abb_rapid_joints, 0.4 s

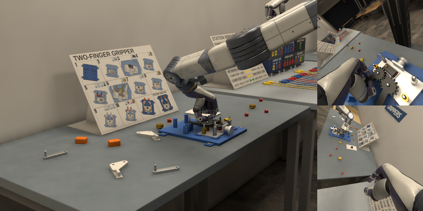R joints 100 113 -84 112 114 -75 -36, 341 -500 1131, 0 0 -100, 82 57 0, 8, tips 15 30 125, 15 64 126, 6 44 74, -10 40 66, -21 39 59. L joints 61 33 -82 69 111 -78 -95, 498 143 831, -8 0 -100, 54 84 -4, 4, tips 17 -31 106, 18 -56 108, 6 -44 68, -10 -41 60, -22 -40 55. Torso joints 758. Base. Camera 171 1510 1233, 34 -91 -24, -94 -34 -2
T_ROB_R: MoveAbsJ [100.2,113.1,-84.3,111.7,113.7,-75.4,-36.1], vmax, fine, tool0;
T_ROB_R: g_MoveTo 8.4;
T_ROB_R: Set_thumb [15.3,30.4,124.7];
T_ROB_R: Set_index [15.1,63.7,125.6];
T_ROB_R: Set_middle [6.4,43.8,73.8];
T_ROB_R: Set_ring [-10.2,39.9,66.3];
T_ROB_R: Set_little [-21.2,39.2,59.2];
T_ROB_L: MoveAbsJ [60.8,32.9,-82.3,69.1,110.7,-77.7,-94.9], vmax, fine, tool0;
T_ROB_L: g_MoveTo 4.1;
T_ROB_L: Set_thumb [17.3,-31.0,106.3];
T_ROB_L: Set_index [18.5,-56.5,107.9];
T_ROB_L: Set_middle [6.2,-43.7,68.2];
T_ROB_L: Set_ring [-9.7,-41.2,60.4];
T_ROB_L: Set_little [-21.7,-40.5,54.6];
Set_torso [758.0];
Set_base [0.0,0.0,0.0];

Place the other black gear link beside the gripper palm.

T_ROB_R: g_MoveTo 8.7;
T_ROB_R: Set_thumb [15.3,30.5,124.7];
T_ROB_R: Set_index [14.9,63.6,125.6];
T_ROB_R: Set_middle [6.3,43.8,73.9];
T_ROB_R: Set_ring [-10.2,39.8,66.3];
T_ROB_R: Set_little [-20.8,39.3,59.3];
T_ROB_L: g_MoveTo 9.7;
T_ROB_L: Set_thumb [17.3,-27.1,106.4];
T_ROB_L: Set_index [18.5,-59.5,108.0];
T_ROB_L: Set_middle [6.1,-43.7,68.5];
T_ROB_L: Set_little [-21.5,-40.5,54.5];
Set_base [0.0,0.1,0.0];
